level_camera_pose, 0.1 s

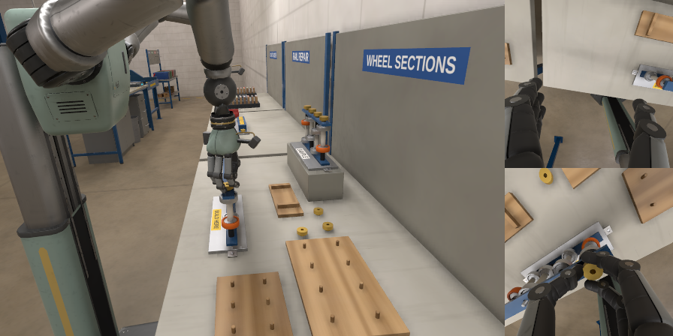R -77 315 747, 1 100 0, -40 0 -92, 22, tips 0 -15 144, 23 -1 140, 0 25 147, -23 -1 140. L -126 187 1245, 0 100 0, 18 0 -98, 126, tips 0 76 145, 23 -74 147, 0 -74 147, -23 -74 147. Base. Camera 488, -2 35 94, 100 5 0
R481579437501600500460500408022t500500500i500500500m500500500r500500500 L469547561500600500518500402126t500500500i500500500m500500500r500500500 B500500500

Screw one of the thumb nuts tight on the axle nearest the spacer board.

R481579436501600499422500437008t500526485i500499500m500473490 L468547561500600500518500402126
